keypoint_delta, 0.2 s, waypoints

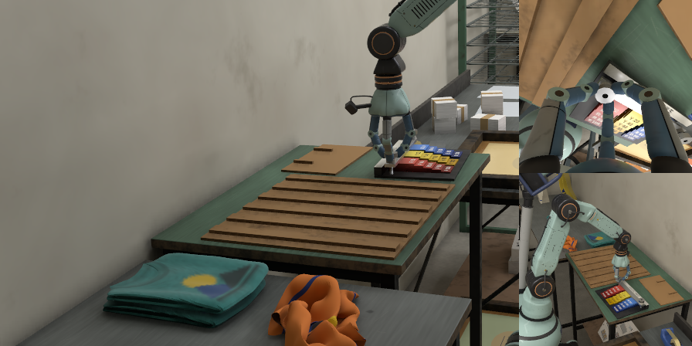R 261 503 1879, 1 100 0, 28 0 96, 21, tips 0 -19 146, 16 9 145, -13 13 145. Base. Camera 559, -2 27 96, 100 7 0

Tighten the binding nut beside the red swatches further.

R500500499500499505499499496t500499500i501500500m500501500 B500500500
